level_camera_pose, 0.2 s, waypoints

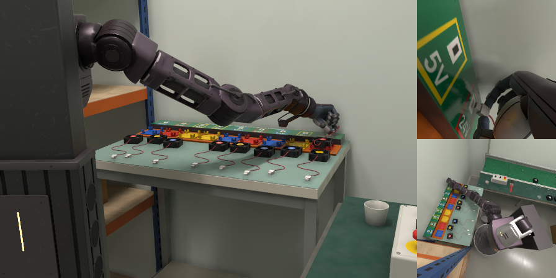R 385 343 1354, 65 70 -29, 53 -14 84, 2, tips 14 28 90, 17 49 91, 5 38 53, -9 36 47, -18 35 43. Base. Camera 379, -1 25 97, 100 3 0
R596586588565570471553486584002t500500500i500500500m500500500r500500500l500500500 B500500500

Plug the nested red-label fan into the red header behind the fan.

R596587588565570471553486584000t500506498i500493496r500499501l501499501
